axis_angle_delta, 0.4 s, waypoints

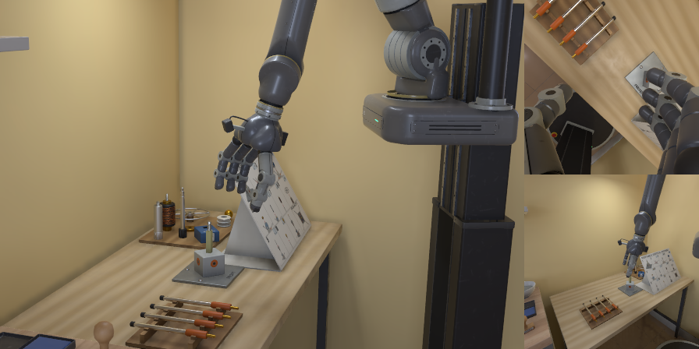R 459 76 266, 29 0 -96, 41 -90 13, 98, tips 0 -67 176, 30 54 178, 0 54 178, -30 54 178. Base. Camera 544 1617 656, -8 -97 -22, -100 8 2

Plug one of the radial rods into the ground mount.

position: -2.2 -4.3 -2.8; rotation: -0.35 0.60 0.72 25.9; gripper: 6.6; thumb: 0.0 1.7 0.0; index: 0.0 -1.9 0.0; middle: 0.0 -1.9 0.0; ring: 0.0 -1.9 0.0
base: 0.0 0.0 0.0
